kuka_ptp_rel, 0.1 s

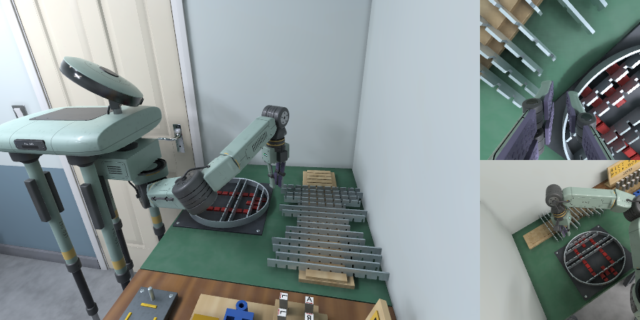R joints 41 110 -67 96 -66 109 -72, 678 90 957, -1 0 -100, -71 -71 1, 15. Torso joints 518. Base. Camera 801 -771 1444, -26 87 -41, 97 25 -7

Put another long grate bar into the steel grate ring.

PTP_REL {A1 -1.82, A2 0.35, A3 -0.92, A4 -2.12, A5 -0.48, A6 -0.05, A7 -6.56}
